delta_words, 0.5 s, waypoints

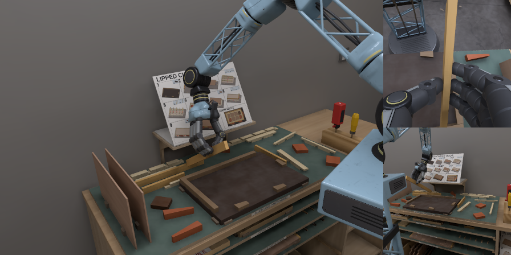R 43 531 1019, 13 80 -58, -92 -12 -38, 6, tips 0 -17 175, 30 13 178, 0 12 178, -30 12 178. Base. Camera 1610, -2 40 92, 100 5 0

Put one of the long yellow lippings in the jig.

R right 20 down 19 away 19 tipaway 9 cw 28 tipleft 11 close 6t500522489i500488495m500487494r500487494 B500500500
